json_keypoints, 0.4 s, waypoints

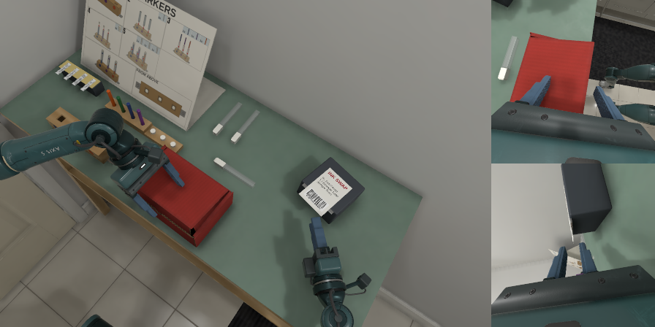R 676 -232 79, 76 64 -8, -1 -12 -99, 24. L 521 84 108, 0 -58 -82, -100 2 -2, 83. Base. Camera 336 -211 869, 42 23 -88, 57 -82 6
{"right": {"points": [584.7, -309.2, 89.1, 676.2, -229.4, 101.3, 675.9, -234.6, 57.3]}, "left": {"points": [521.0, 153.3, 206.2, 469.9, 85.0, 107.4, 572.4, 82.7, 109.3]}, "base": [0.0, 0.0, 0.000]}

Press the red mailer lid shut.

{"right": {"points": [593.0, -310.9, 74.6, 684.2, -232.7, 96.1, 683.9, -232.8, 51.7]}, "left": {"points": [518.2, 152.5, 186.1, 466.6, 84.5, 87.5, 568.8, 82.0, 88.7]}, "base": [0.1, -0.1, 0.000]}
